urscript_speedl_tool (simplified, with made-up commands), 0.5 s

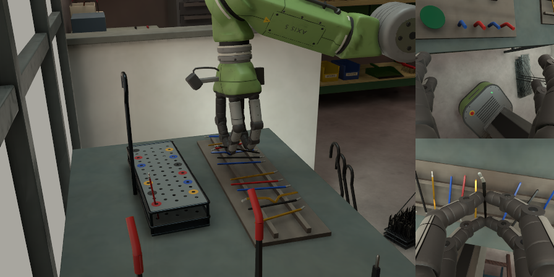R 49 318 771, 4 99 -13, -36 13 92, 0, tips 18 -7 147, 18 8 147, -18 6 146, -18 -6 146. L 366 253 308, -49 81 33, -7 -41 91, 126, tips 18 74 147, 18 -74 147, -18 -74 147, -18 74 147. Base. Camera 394, -1 37 93, 100 3 0

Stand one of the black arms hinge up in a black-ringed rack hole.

right: speedl(in_tool([0.110, -0.043, -0.034, 0.23, 0.97, -0.39]), a=5)
right: rq_move(255)
right: set_thumb([0.000, 0.000, 0.000])
right: set_index([0.000, 0.000, 0.000])
right: set_middle([0.000, 0.000, 0.000])
right: set_ring([0.000, 0.000, 0.000])
left: speedl(in_tool([0.000, 0.000, 0.000, 0.00, 0.00, 0.00]), a=5)
left: rq_move(0)
left: set_thumb([0.000, 0.000, 0.000])
left: set_index([0.000, 0.000, 0.000])
left: set_middle([0.000, 0.000, 0.000])
left: set_ring([0.000, 0.000, 0.000])
set_base([0.000, 0.000, 0.000])
